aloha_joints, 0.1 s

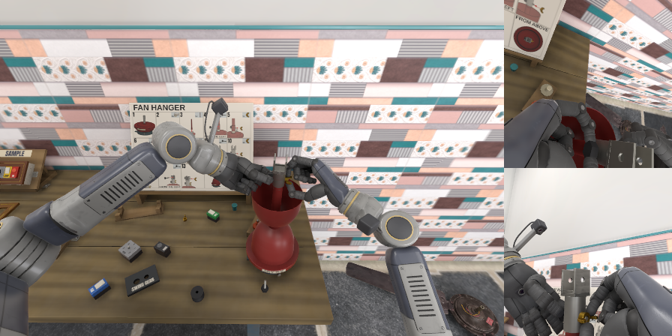R joints 44 28 -43 103 92 -45 -21, 536 -74 1043, 32 87 -37, 65 8 76, 1, tips 17 35 106, 18 59 108, 6 44 74, -10 40 66, -22 39 59. L joints 30 80 -68 87 90 -64 95, 528 -47 1040, -24 -90 -37, -79 -4 61, 4, tips 18 -33 106, 27 -58 108, 6 -45 63, -10 -43 56, -22 -42 51. Torso joints 502. Base. Head 0 36. Camera 122 0 1379, 81 0 -59, 0 -100 0
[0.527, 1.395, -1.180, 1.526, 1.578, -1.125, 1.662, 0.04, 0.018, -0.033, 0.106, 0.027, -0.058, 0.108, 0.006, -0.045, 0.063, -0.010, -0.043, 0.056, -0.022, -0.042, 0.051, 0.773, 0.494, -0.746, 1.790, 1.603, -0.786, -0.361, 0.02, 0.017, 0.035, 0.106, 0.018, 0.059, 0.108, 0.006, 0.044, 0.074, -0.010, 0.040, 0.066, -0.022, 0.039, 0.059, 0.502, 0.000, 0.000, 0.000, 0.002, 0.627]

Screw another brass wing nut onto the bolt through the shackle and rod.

[0.565, 1.382, -1.214, 1.614, 1.468, -1.024, 1.653, 0.00, 0.020, -0.042, 0.102, 0.021, -0.046, 0.101, 0.006, -0.045, 0.062, -0.010, -0.043, 0.056, -0.022, -0.042, 0.051, 0.798, 0.561, -0.785, 1.831, 1.427, -0.824, -0.024, 0.02, 0.018, 0.035, 0.106, 0.018, 0.058, 0.106, 0.006, 0.044, 0.073, -0.010, 0.041, 0.066, -0.022, 0.039, 0.059, 0.503, 0.000, 0.000, 0.000, 0.002, 0.628]
